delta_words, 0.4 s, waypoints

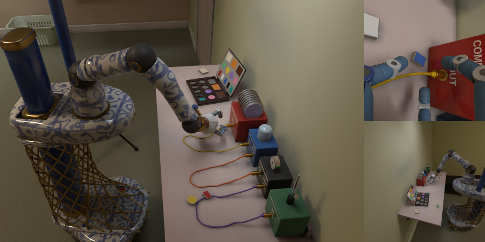R 157 938 1090, 48 57 66, 87 -42 -27, 53, tips 0 -34 147, 30 17 147, -30 18 147. Base. Camera 1002, 0 65 76, 100 0 0

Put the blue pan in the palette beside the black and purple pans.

R left 15 up 4 away 23 cw 14 close 15t500508499i491495499m509495499 B500500500
